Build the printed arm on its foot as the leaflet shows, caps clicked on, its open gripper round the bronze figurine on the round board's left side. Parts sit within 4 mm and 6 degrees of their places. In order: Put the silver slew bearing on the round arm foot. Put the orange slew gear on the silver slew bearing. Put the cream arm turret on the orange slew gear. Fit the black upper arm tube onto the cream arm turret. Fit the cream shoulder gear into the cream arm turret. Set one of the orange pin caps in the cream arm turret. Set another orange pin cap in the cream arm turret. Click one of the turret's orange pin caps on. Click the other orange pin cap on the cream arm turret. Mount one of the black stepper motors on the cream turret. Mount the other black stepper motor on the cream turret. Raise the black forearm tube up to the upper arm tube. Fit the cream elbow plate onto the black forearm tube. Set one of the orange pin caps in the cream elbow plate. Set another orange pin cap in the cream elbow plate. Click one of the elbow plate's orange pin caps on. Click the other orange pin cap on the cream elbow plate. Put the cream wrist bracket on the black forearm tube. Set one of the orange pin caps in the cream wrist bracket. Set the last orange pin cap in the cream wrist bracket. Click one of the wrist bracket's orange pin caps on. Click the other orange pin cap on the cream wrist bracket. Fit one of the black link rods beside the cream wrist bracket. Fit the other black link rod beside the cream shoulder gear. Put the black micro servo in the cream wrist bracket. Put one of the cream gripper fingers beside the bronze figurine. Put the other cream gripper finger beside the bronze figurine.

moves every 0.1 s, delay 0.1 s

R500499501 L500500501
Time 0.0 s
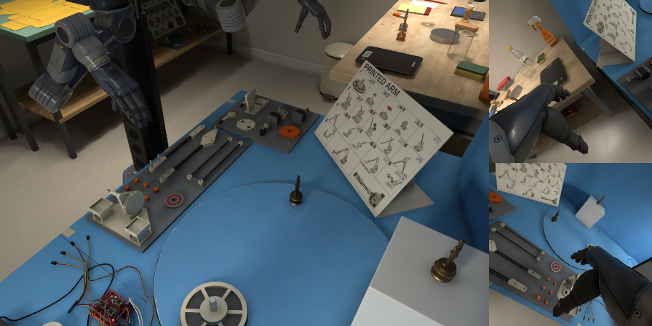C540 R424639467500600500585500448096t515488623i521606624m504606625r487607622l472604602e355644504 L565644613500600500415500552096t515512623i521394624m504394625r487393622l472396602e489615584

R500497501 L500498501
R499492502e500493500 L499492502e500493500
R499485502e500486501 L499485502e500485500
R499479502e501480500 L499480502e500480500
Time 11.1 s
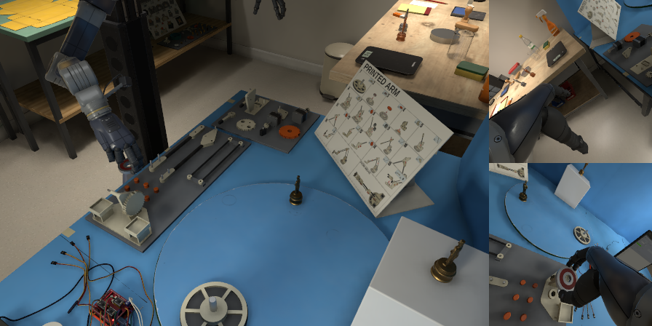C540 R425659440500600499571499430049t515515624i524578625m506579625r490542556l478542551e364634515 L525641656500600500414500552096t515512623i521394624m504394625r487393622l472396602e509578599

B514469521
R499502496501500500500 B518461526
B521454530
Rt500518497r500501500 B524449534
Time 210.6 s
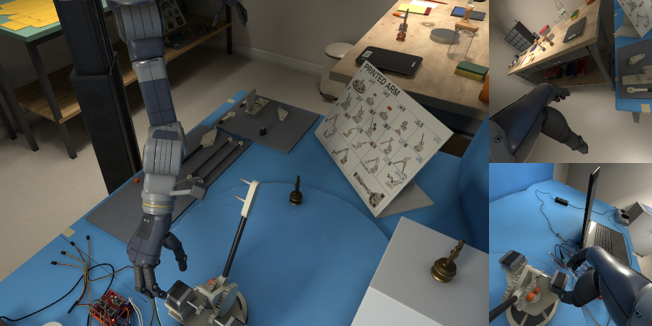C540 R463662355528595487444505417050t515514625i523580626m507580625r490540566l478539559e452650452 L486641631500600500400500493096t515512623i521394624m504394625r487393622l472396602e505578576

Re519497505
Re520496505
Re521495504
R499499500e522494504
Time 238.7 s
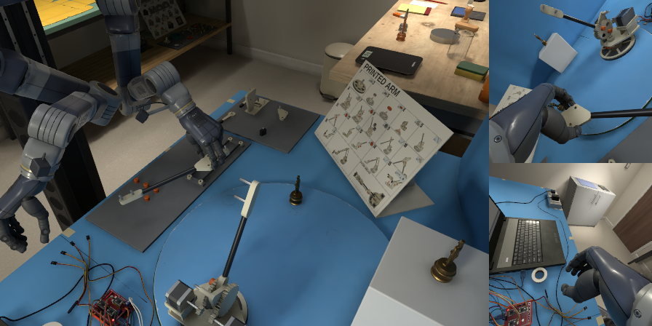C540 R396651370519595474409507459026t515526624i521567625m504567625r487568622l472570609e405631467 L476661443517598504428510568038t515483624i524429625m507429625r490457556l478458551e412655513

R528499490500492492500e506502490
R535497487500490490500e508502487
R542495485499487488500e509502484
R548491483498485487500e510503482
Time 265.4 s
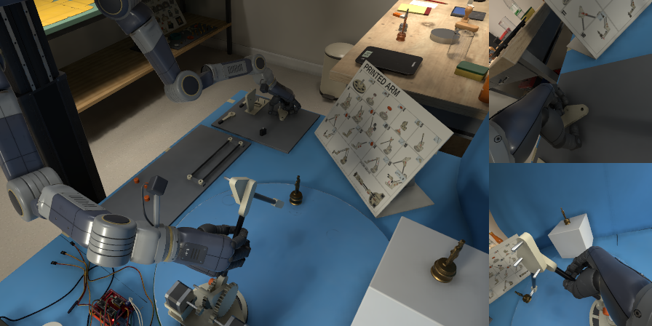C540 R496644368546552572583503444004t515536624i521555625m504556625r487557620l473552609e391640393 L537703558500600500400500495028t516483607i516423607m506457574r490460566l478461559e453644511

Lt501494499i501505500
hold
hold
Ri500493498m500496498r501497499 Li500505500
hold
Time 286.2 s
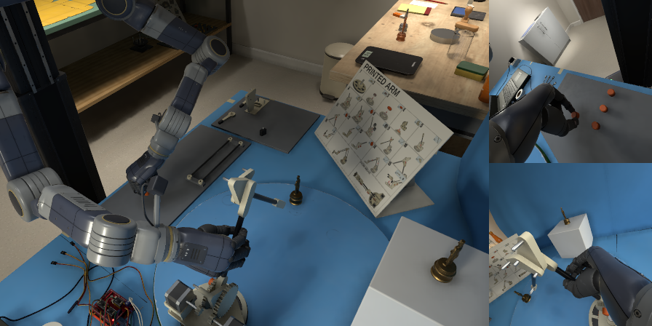C540 R495644368546553571583502444001t515537624i522553625m505554625r487558621l473552609e391640393 L430687444506600497590496543003t515467624i516442626m507456566r490459559l479460553e475625527

L513474483494502488500i500506498m500500501
L516474480493502486500
L519475478492503484500
L519476477492503484500
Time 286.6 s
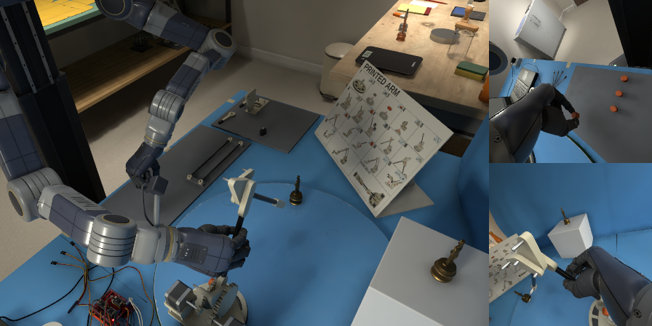C540 R495644368546553571583502444001t515537624i522553625m505554625r487558621l473552609e391640393 L439676434527595485589481541003t515467625i516442625m507456567r490458559l479460553e480617520

L519476477492503484500
L519477477491503483500
L519477477491503483500
L519477477492503484500
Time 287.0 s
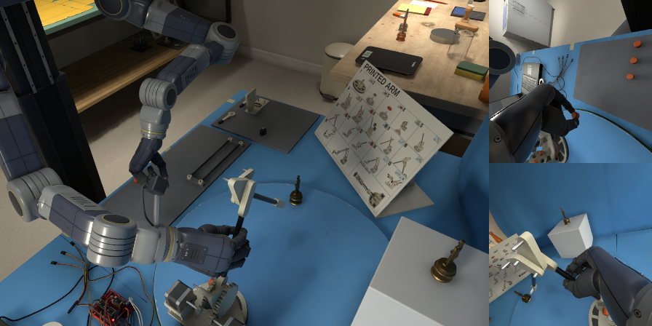C540 R495644368546553571583502444001t515537624i522553625m505554625r487558621l473552609e391640393 L447666424546584473585466541003t515467625i516442625m507456567r490458559l479460553e483610513

L520476477492503484500
L520477477492502484500
L520477477491502484500
L520477477491503483500
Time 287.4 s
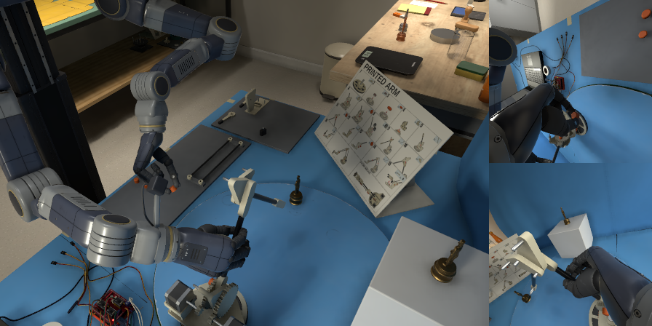C540 R495644368546553571583502444001t515537624i522553625m505554625r487558621l473552609e391640393 L457655413564567462576452543003t515467625i516442625m507456567r490458559l479460553e485604506

L520478477492503483500
L520478477492503484500t500493498i501506498
L520477477492503484500t500494498e501487490
L521478477492503483500e500488489
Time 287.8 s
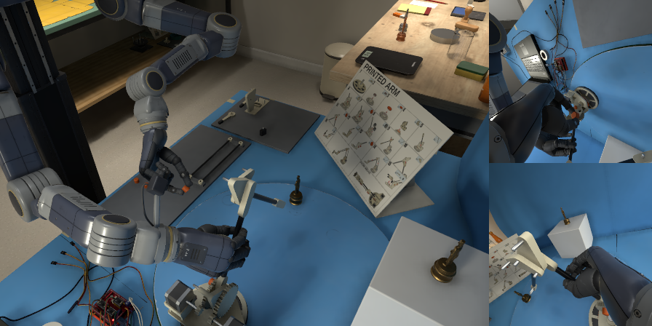C540 R495644368546553571583502444001t515537624i522553625m505554625r487558621l473552609e391640393 L467645401576544452565439546003t515467625i516442625m507456567r490458559l479460553e485599501

L520478477491503483500e499493491
L520478477491503484500e499494492
L521478477492503484500t500492498i501507498m500500499
L521480478493503485500t500491498i501508498r499500499l500499499
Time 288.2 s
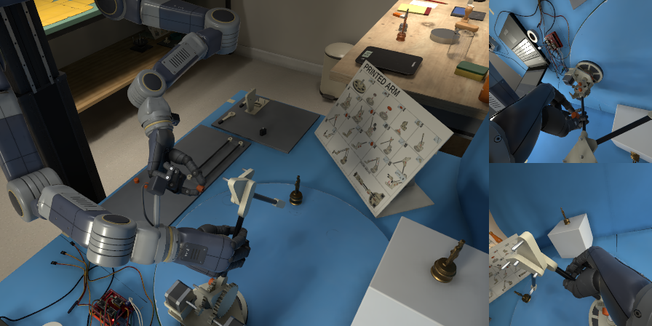C540 R495644368546553571583502444001t515537624i522553625m505554625r487558621l473552609e391640393 L477634390581518444550431552003t515467625i516442625m507456567r490458559l479460553e484595497

L520483480494503488500t500490497i501509497m500499498r499499498
L518487483495502491500t501489497i502511496m500499498l500499498e499496495
L515491487496501494500t501488497i502512496m500499498r500499498
L510495492498501497500t501492498i501508497m500500498
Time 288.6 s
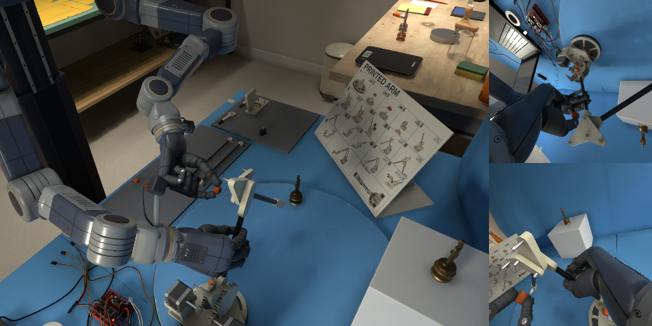C540 R495644368546553571583503444001t515537624i522553625m505554625r487558621l473552609e391640393 L485628381581501441542428556003t514467624i516443625m507455564r490457557l478458552e483594494

L505499497t501494499i501505499m500500499
L502499500m500501501r500501501l501501501
Lm500501502r500501502l501501502
Lt501494498i501506498m500501503
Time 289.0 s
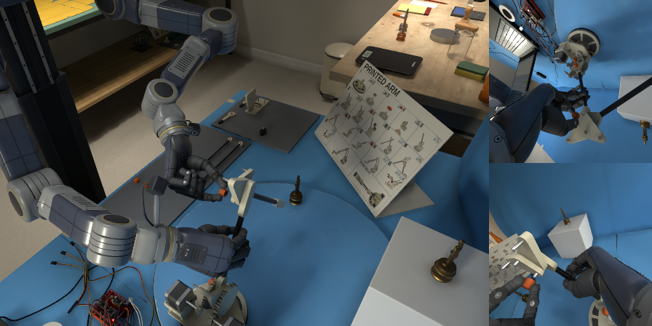C540 R495644368546553571583502444001t515537624i522553625m505554625r487558621l473552609e391640393 L487627380581501441542428556003t515467625i516442626m507456565r490458558l479459552e483594494

hold
hold
hold
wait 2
L499499502
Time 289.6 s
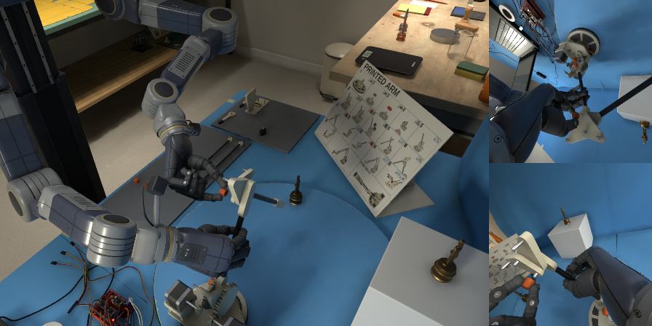C540 R495644368546553571583502444001t515537624i522553625m505554625r487558621l473552609e391640393 L487627380581501441542428556003t515467624i516442626m507456567r490458559l479459553e483594494

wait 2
Rt502515495m500495498r501499500l501498499
L494503499500501498500e500479492
Re501498498 L493508500500502497500e496441479
L505505505500500496500e490424477
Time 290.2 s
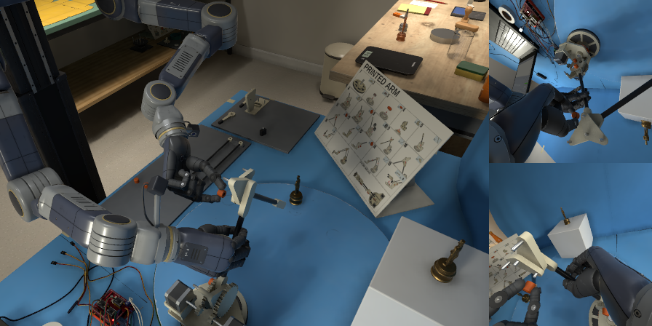C540 R496644368546553571583502444001t515537624i522553625m505554625r488558621l473552609e391640392 L485629380580499440541427555003t515467624i516442626m507456567r490458559l479459553e483582490

L512500506t502494499l500500501e491452488
L508499503t502492498i501507497e497488497
R500499502 L504500500t502494499i501506498m500499499l500500499e500501500
L503500499l501500500e501504501
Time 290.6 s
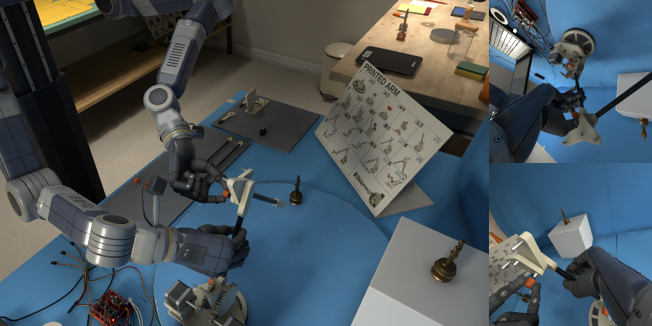C540 R495644368546553571583502444001t516537624i522553625m505554625r488558621l473551609e391640392 L489629381580497440539426556003t516467625i516443625m507456566r490458559l478459554e481570487

L503499498t500494499i500505499m499500500e502507502
L504499498499500500500l500500501
L503499499
hold
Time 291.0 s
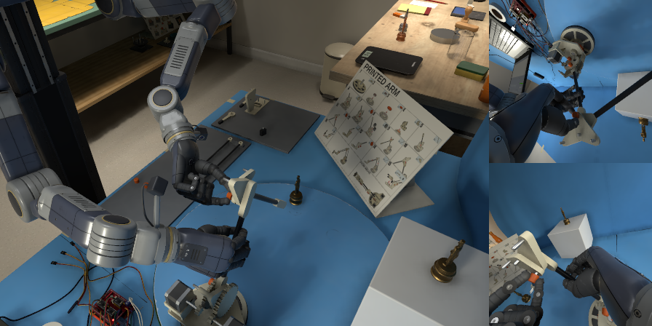C540 R495644368546553571583502444001t516537624i522553625m505554625r488558621l473551608e391640392 L490629379580497440539427556003t515467625i516442626m506456566r490458559l478460554e481573487

hold
Lt501496499i501504499
Lt500499500i500501500
Lt500501500i500499500
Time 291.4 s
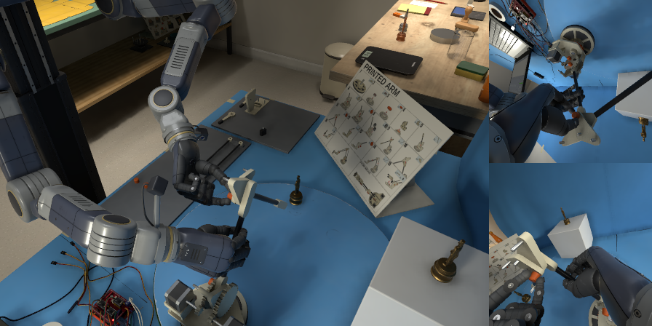C540 R495644368546553571583502444001t516537624i522553625m505554625r488558621l473551609e391640392 L490629379580497440539427556004t515468625i516442626m506456566r490458559l478459554e481573487

Lt500502500i499498500
Lt500503500i499496500
Lt500504500i499495500
Rt502516494l501500500 Li499494500m500500502r500500502l501501502
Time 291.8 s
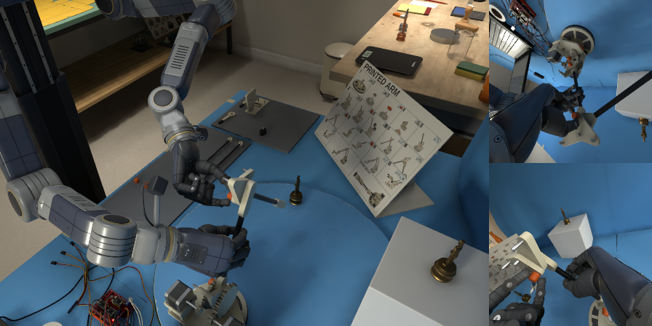C540 R495644368546553571583502444001t516537624i522553625m505554625r488558621l473551609e391640392 L490629379580497440539427556008t514471625i515439626m506456566r490458559l478459554e481573487

Lt501501499r500500503l501502503
Lm500500502r500500504
Lm500500502l500501502
L499499502m500500502r500500502l500500502
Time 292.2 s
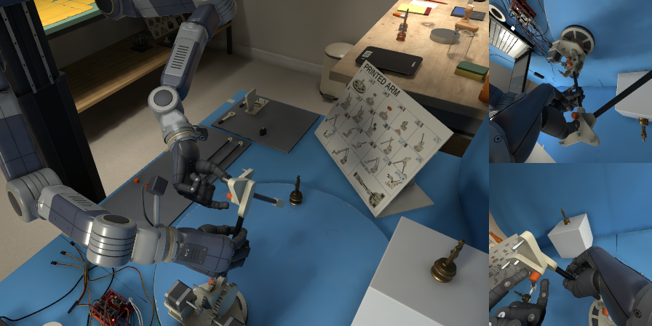C540 R495644368546553571583502444001t516538624i522553625m505554625r488558621l474552609e391640392 L490629379580497440539427556011t515472624i515435626m506456569r490458563l479462557e481573487

L497499503i500500499m500500502r500500502
L494499505m500500502l501500502
L492499507i500501500m500500502e497489497
L495499506m500500502r500501501e496486496
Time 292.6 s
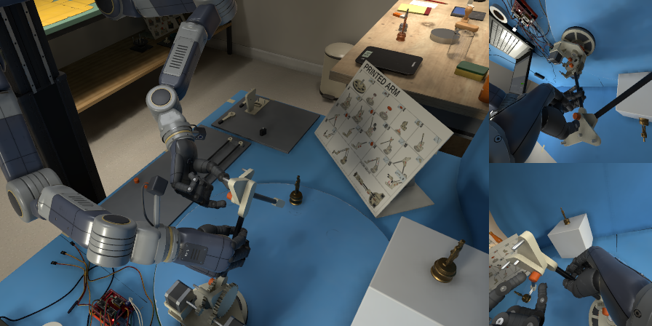C540 R495644368546553571583503444001t516538624i522553625m505554625r488558621l474552609e391640392 L488630381580497440539427556011t515472624i515435625m506456571r490458565l479462559e481571487

Lm500500502e498494498
Lm500500502r500501501l500499500
L500499501m500500502
hold
L498499502t500501500i500498500
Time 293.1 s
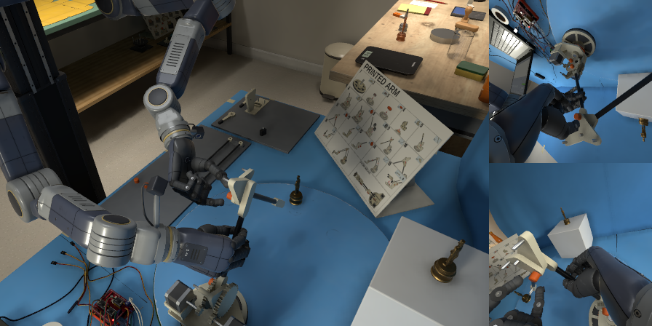C540 R495644368546553571583503444001t516538624i522553625m505554625r488558621l474552609e391640392 L488629381580497440539427556011t515472624i515435626m506456574r490460566l479461559e480569486

L495498504e502503503
L492496508501501501500e504506506
L485493515502502502500e508504515
L479488520503504503500e509502520
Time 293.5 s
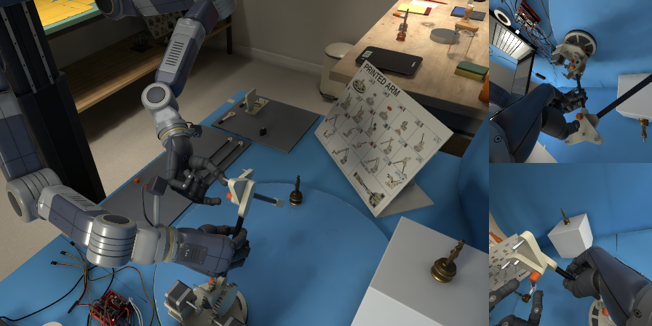C540 R495644368546552571583503444001t516538624i522553625m505554625r488558621l474552609e391640392 L485628383580498439540427555013t515473624i515434626m506456574r490460566l479461559e482570490

L475484523504506505500e510501525
L476483523504506505500e507491523
L481486519503505504500e502483515
L486491513502504503500
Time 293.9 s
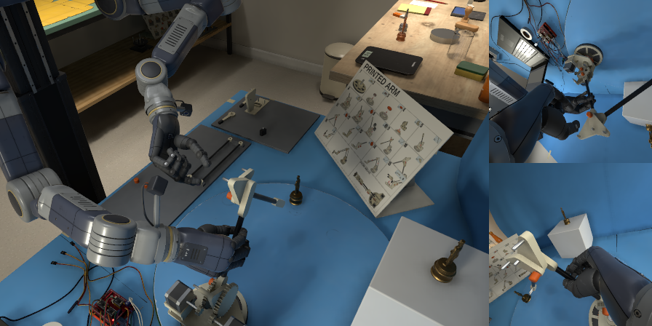C540 R495644368546553571583502444001t516538624i522553625m505554625r488558621l474552609e391640392 L475623393574507433550427547013t515473624i515434626m506456574r490460566l479461559e485567499

L493495506
Ri498491497m500495497l499500500
L499500501
hold
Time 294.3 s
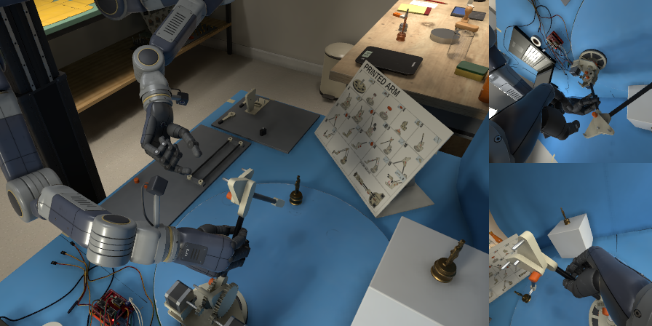C540 R495644368546552571583502444001t516538624i521553625m504554625r488558621l473552609e391640392 L473621395572510431552427545013t515473624i515434626m506456574r490460566l479461559e485565500

hold
hold
L499500502501500501500
L498503502501501502500
L495506503502502502500
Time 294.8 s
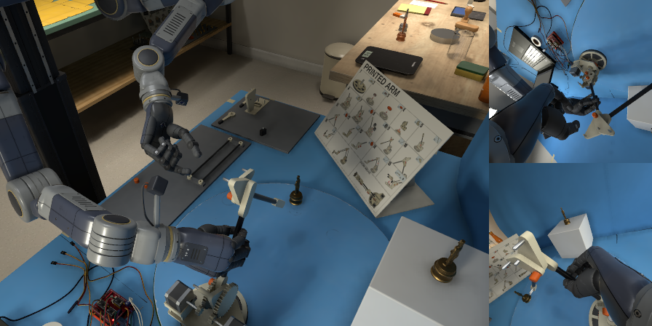C540 R495644368546552571583502444001t515538624i520553625m504554625r488558621l473552609e391640392 L472621395572511431553427544013t515473624i515434626m506456574r490460566l479461559e485565500

L493509505503502503500e502506502
L490512505504503505500e503507504
L488514506504505507500e502508504
L485515507504506509500e503509506
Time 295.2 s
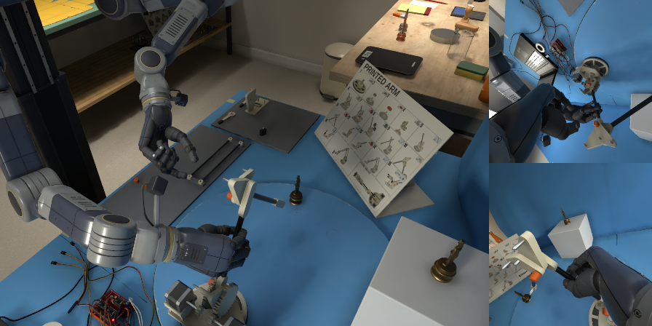C540 R495644368546552571583502444001t515538624i520553626m504554625r488558621l473552609e391640392 L468628397567520428561429536013t515473624i515434626m506456574r490460566l479461559e486568502

L482516508505506510500e503508506
L479516508504507511500e503511506
L476514507503507513500e504512508
L474511507502508514500e503512508
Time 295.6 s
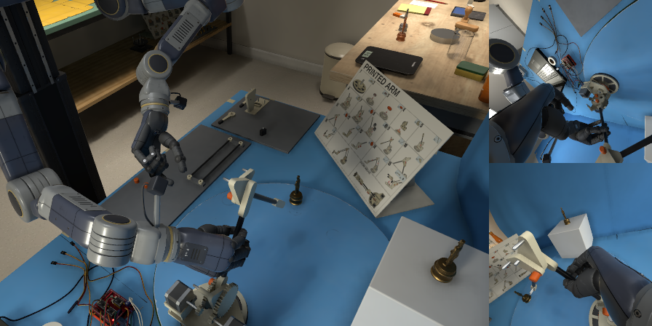C540 R495644368546552571583502444001t515538624i520553625m504554625r488558621l473552609e391640392 L460634399556534424573437527013t515473624i515434626m506456574r490460566l479461559e488573505

L472509507500508515500e503512509
L471504506498508516500e503515511
Re501499498 L472499504496507517500e502515511
L473493502493505518500e502515511
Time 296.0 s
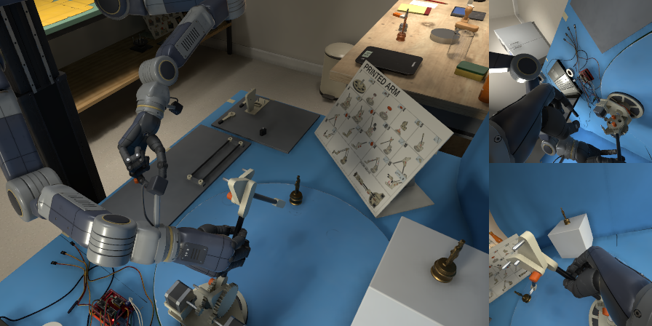C540 R496644368546552571583502444001t515538624i520553625m504554625r488558621l473552609e391640392 L446638401535545418590460517013t515473624i515434626m506456574r490460566l479461559e489579509

L476487500491503519500e502516513
Ri500491497l501499500 L481483498489501519500e501518513
L489479496487498518500e500518513
L496476495486494518500e499520513
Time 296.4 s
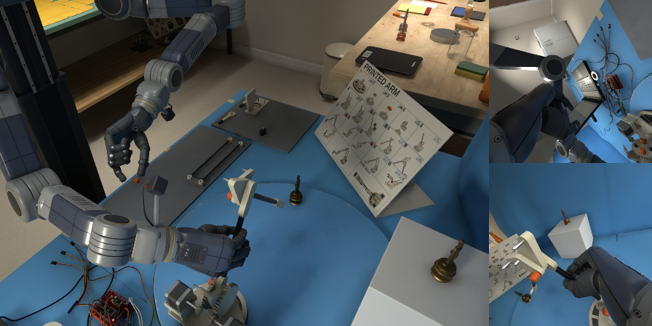C540 R495644368546553571583502444001t515538624i520553626m504554625r488558621l473552609e390640392 L438630400522538410598491519013t515473624i515434626m506456574r490460566l479461559e489587515

L504475495486491517500e498523515
L514475496486487516500e497525516
L523478497488483515500e496526517
L532484499490480513500e494528516
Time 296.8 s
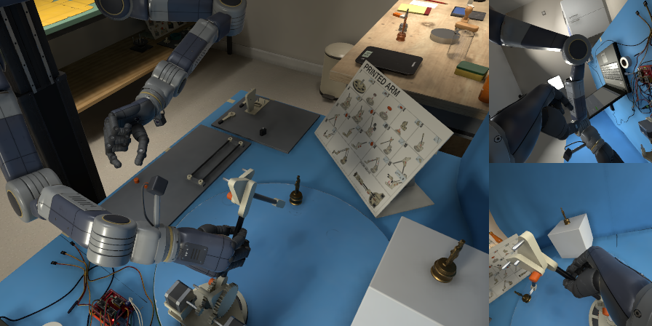C540 R495644368546552571583502444001t515538624i520553626m504554625r488558621l473552609e391640392 L443621398528528408593517534013t515473624i515434626m506456574r490460566l479461559e488595521

L539492503493478512500e493527516
L543500508497476512500e492525516
L544509512501475511500e491524515
L542519517506476510500e490523514
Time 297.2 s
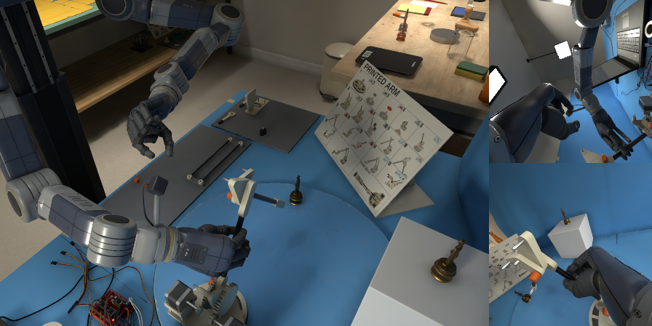C540 R496644368546553571583502444001t515538624i520553626m504554625r488558621l473552609e391640392 L465620400557531423567537564013t515473624i515434626m506456574r490460566l479461559e485606528

L538528522510478509500e489522513
L531535526514480510500e489520512
L522540530517483511500e489518511
L512543532519486511500e488518510
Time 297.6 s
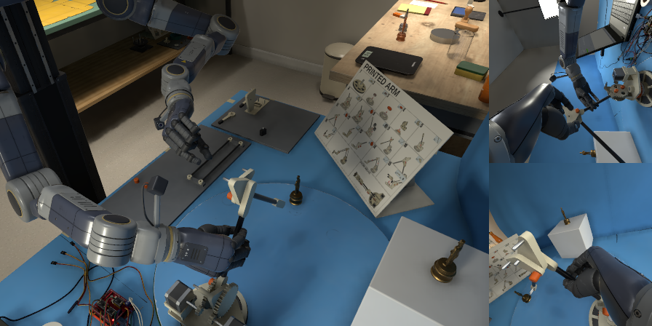C540 R496644368546553571583502444001t515538624i520553626m504554625r488558621l473552609e391640392 L479633411569550448541532585013t515473624i515434626m506456574r490460566l479461559e480615534

L503544533521490512500e488518508
L493543534522495513500e488516508
L484540533522499514500e488515507
L477535532521502514500e488514506
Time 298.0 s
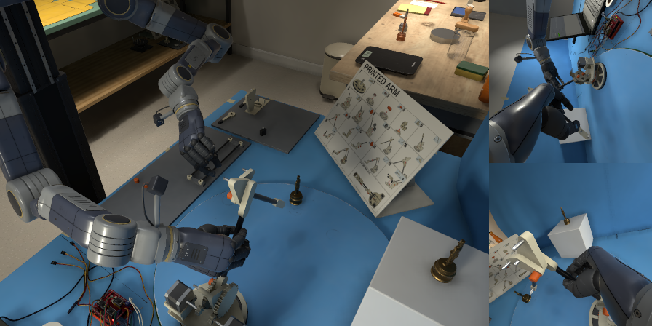C540 R496644368546552571583502444001t515538624i520553626m504554625r488558621l473552609e391640392 L479654426562575476526508596013t515473624i515434626m506456574r490460566l479461559e474623539

L471530530519506515500e488513505
L467525527517509515500e489512504
L465519525514511515500e489511504
L464513523512512515500e489511503
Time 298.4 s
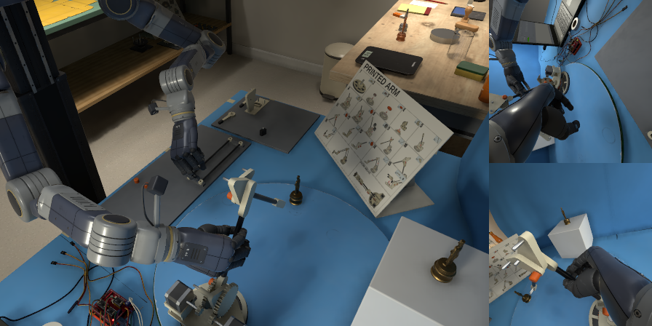C540 R495644368546552571583502444001t515538624i520553626m504554625r488558621l473552609e391640392 L466667440543590494537489592013t515473624i515434626m506456574r490460566l479461559e468629542

L464508521510513515500e490510502
L465504518507513514500e490509501
L468501516505513513500e491508501
L471498514504513512500e492507500
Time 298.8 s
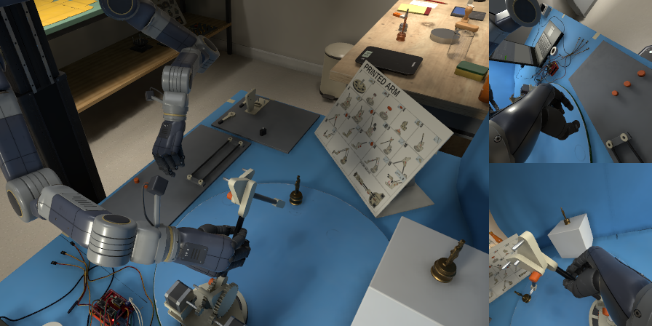C540 R496644368546552571583502444001t515538624i520553626m504554625r488558621l473552609e391640392 L449671449522598500557487581013t515473624i515434626m506456574r490460566l479461559e463634543

L474496512503511510500e493506500
L477496511501510509500e494505500
L481496509500509508500e495504501
Ri500491496m500496498r499499500l500498499 L485495507500507506500e496503499
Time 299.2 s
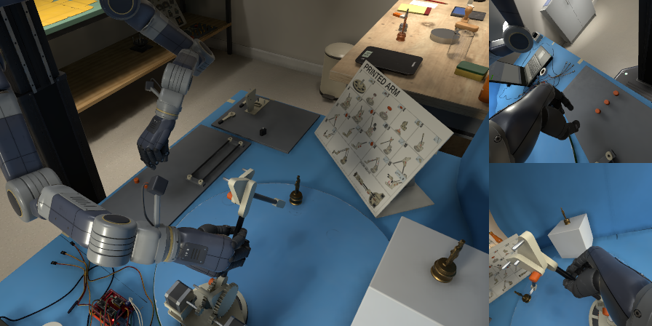C540 R495644368546552571583502444001t515538624i520553626m504554625r488558621l473552609e391640392 L438670454507600500572495570013t515473624i515434626m506456574r490460566l479461559e460636544

L489496505500505505500e497502499
L492498504500504504500e498502499
L496499503
L498499501
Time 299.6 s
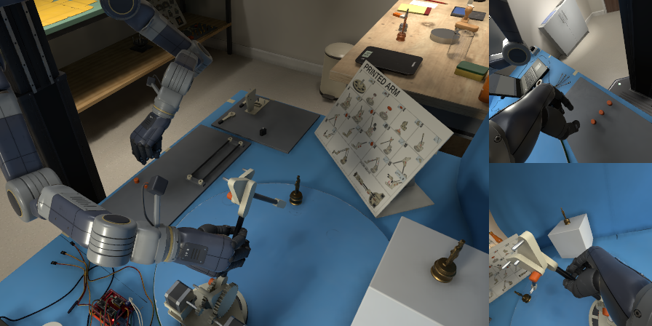C540 R496644368546552571583502444001t515538624i521553625m504554625r487558621l473552609e391640392 L433668456500600500577500564013t515473624i515434626m506456574r490460566l479461559e459637544

hold
hold
hold
hold
L500504501
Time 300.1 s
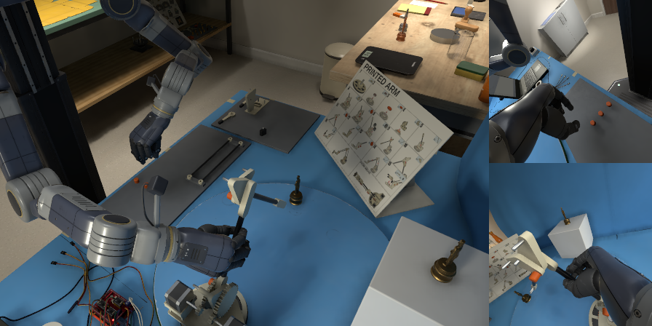C540 R496644368546553571583502444001t515538624i521553625m504554625r487558621l473552609e391640392 L433668456500600500577500564013t515473624i515434626m506456574r490460566l479461559e459637544

L499510501
L499516501
L499522501
L499528501
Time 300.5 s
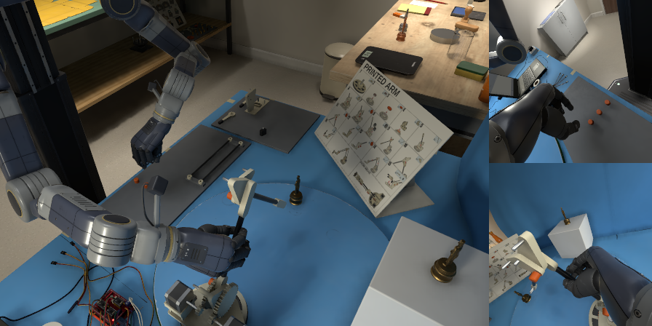C540 R496644368546553571583502444001t515538624i521553625m504554625r487558621l473552609e391640392 L433675456500600500577500564013t515473624i515434626m506456574r490460566l479461559e456639545

L499530501
Rt501515495r501498500 L499526501
L499521501
L499514500
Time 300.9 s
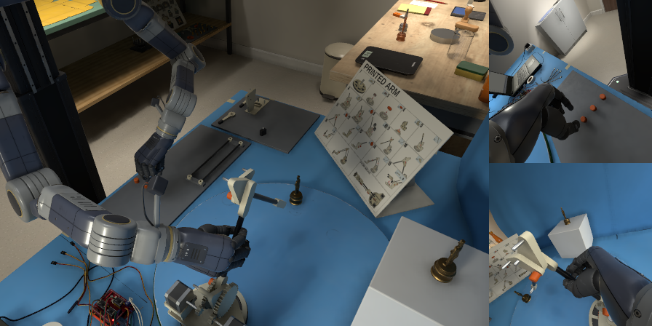C540 R496644368546553571583502444001t515538624i521553625m504554625r488557622l473552609e391640392 L433687456500600500577500564013t515473624i515434626m506456574r490460566l479461559e452640546

L500508500
Rr500497499 L500504501
L499501501
hold
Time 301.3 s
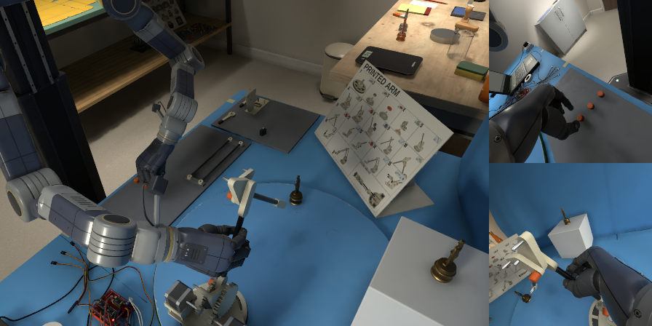C540 R496644368546552571583502444001t515538624i521553625m504554625r488557622l473552609e391640392 L433690456500600500577500564013t515473624i515434626m506456574r490460566l479461559e452641546

hold
L500505501
L500511501
L499515501
L499516500
